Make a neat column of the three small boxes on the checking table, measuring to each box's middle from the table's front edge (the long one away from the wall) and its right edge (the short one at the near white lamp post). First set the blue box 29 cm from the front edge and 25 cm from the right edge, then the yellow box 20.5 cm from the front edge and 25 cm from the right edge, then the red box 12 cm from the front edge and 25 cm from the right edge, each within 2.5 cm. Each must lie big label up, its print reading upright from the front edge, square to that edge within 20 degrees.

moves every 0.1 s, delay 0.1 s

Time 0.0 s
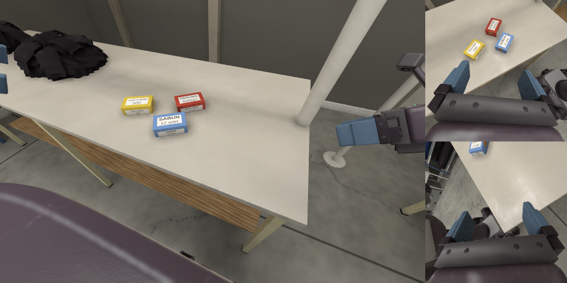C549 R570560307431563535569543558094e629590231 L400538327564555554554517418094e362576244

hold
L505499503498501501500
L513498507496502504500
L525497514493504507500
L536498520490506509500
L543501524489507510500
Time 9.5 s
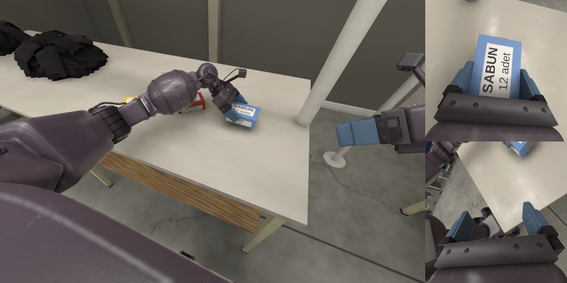C549 R570560307431563535569543558094e629590231 L530599370572563471463500407079e430579330

hold
hold
L504506498
L508513496
L508516495499500499500
L505514497499500499510
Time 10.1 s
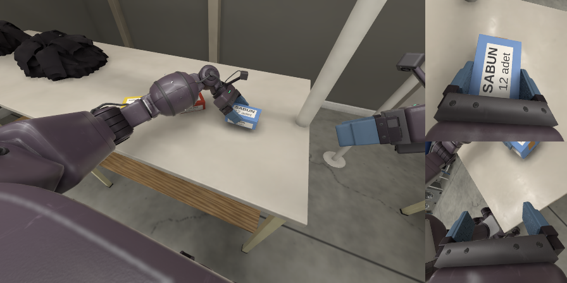C549 R570560307431563535569543558094e629590231 L532602370572563471462500407079e431580329

L501508499500500500506
hold
L500500500
hold
hold
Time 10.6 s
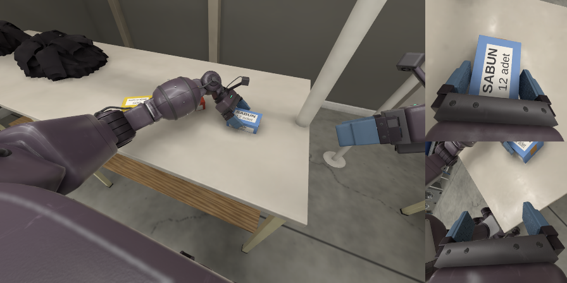C549 R570560307431563535569543558094e629590231 L533606369572563471462500407085e432582328

hold
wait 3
L494491503
L488482505500500500509
L481473508e488491503
L476472509
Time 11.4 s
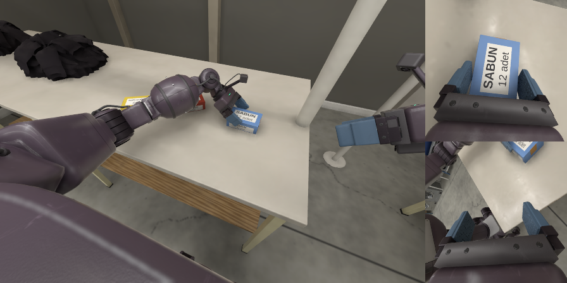C549 R570560307431563535569543558094e629590231 L530601370572563471462500407085e429579329

L467473512500499500500
L457478513500497500500
L449487512499495500500
L446495510499493500500
L445501509500492500500
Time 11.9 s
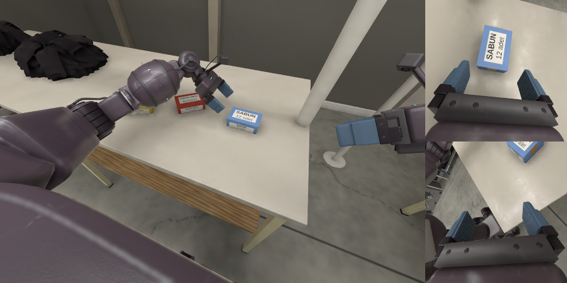C549 R570560307431563535569543558094e629590231 L512590375573563474466500406094e417575328

L444501509500492499500
L444500509500492499500
L444501509500492500500
L444502509500493500500
L444501510499493500500
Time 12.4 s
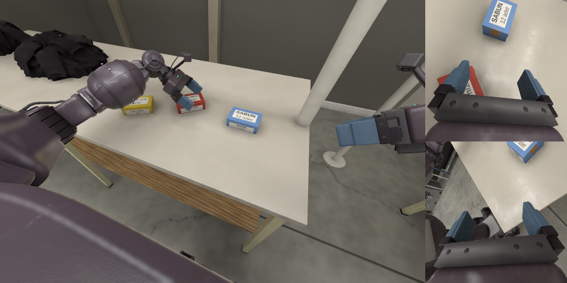C549 R570560307431563535569543558094e629590231 L481591380577562486481500402094e393571316

L444501510499492500500
L444501509500492500500
L444502509500492500500
L444501509500492500500e480494482
L444501510500492500500
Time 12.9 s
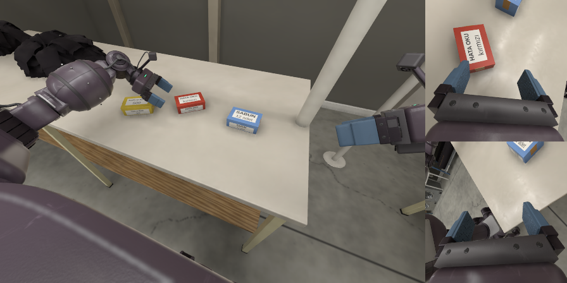C549 R570560307431563535569543558094e629590231 L452591385578562496495500400094e380566306

L444501509500492500500
L445501509500492500500
L448501508499492500500
L455501508500494500500
L463501507500495500500
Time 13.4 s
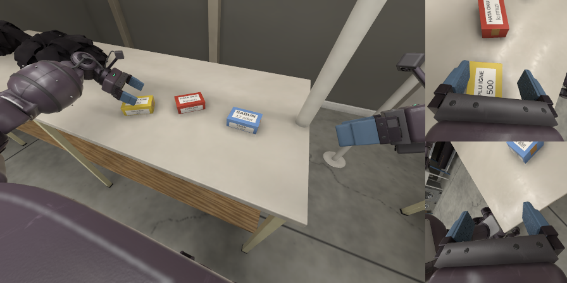C549 R570560307431563535569543558094e629590231 L424591388578562507509500400094e374563300

L474501505500496500500
L484500503
L493500501
hold
hold
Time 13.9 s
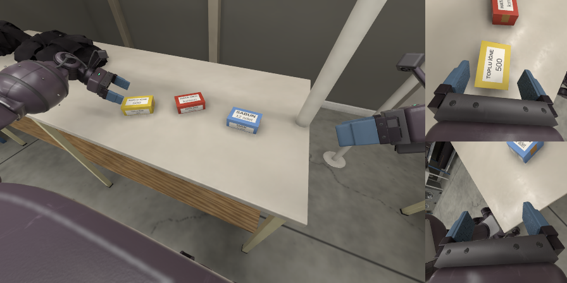C549 R570560307431563535569543558094e629590231 L414591390578562510513500401094e373562299

hold
hold
L503508501500499500500
L507516501
L510523502500499501500
L512523502500499501500
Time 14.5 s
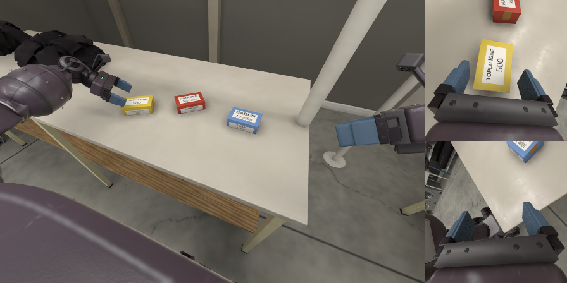C549 R570560307431563535569543558094e629590231 L416595390578562511514500401094e373563299

L512523502
L510520501500500500482
L507515501
L505509501
L502504501
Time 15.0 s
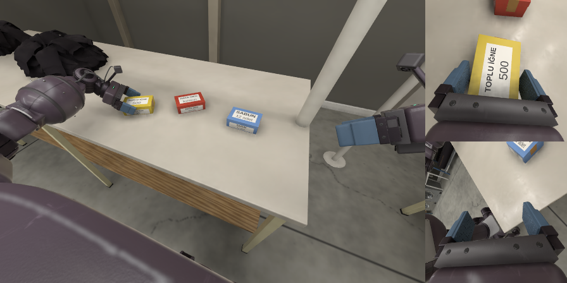C549 R570560307431563535569543558094e629589231 L421605391577562511515500401080e377569300

L501502500
hold
hold
L501490499500500500506
L504478498
L511463494500501500500
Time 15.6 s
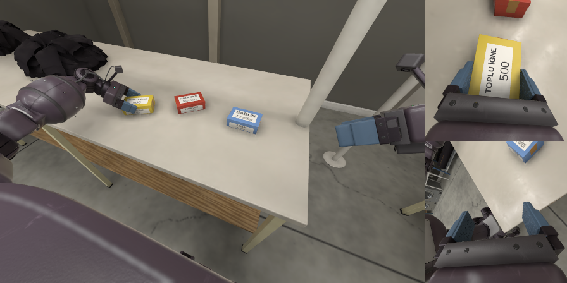C549 R570560306431563535569544558094e629589231 L421602391577562511515500401079e376567300

L521460488500503500500
L535471482500506500500
L547487477500508499500
L553498474500509499500
L554499473500509499500
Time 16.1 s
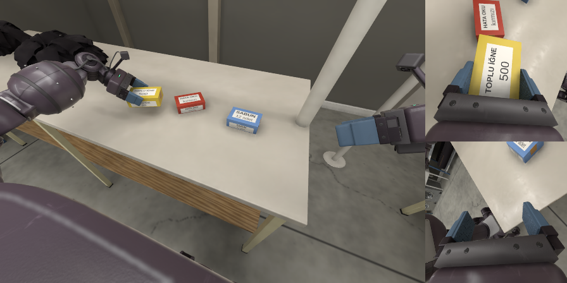C549 R570560307431563535569544558094e629590231 L440591382578562504505500400079e374564299

L554499474500509500500e510511507
L553500473500510500500
L553500474500510500500
L553499474500509499500
L553499473500509499500
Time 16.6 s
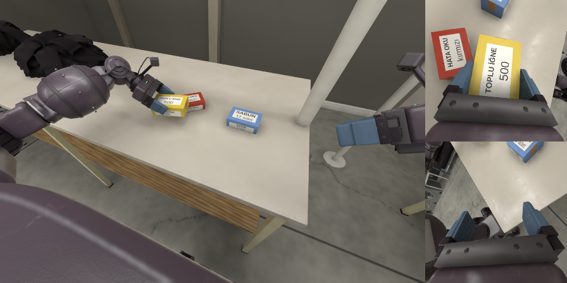C549 R570560306431563535569543558094e629589231 L465590370578562492490500401079e378568303

L553499473500509500500
L553499474500509500500
L553499474500509500500
L552499474500509500500
L552500474500509500500
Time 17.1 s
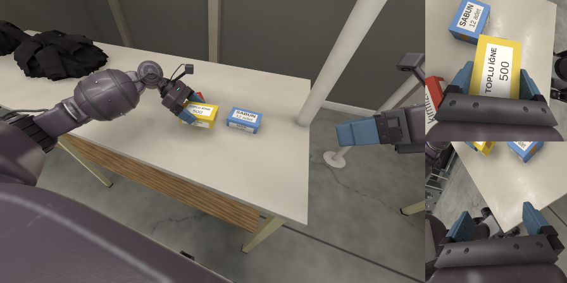C549 R570560307431563535569543558094e629589231 L492590357575562479474500403079e390573312

L550504476500508499500
L547508479500507499500
L538515486500505500500
L530519491
L519517495
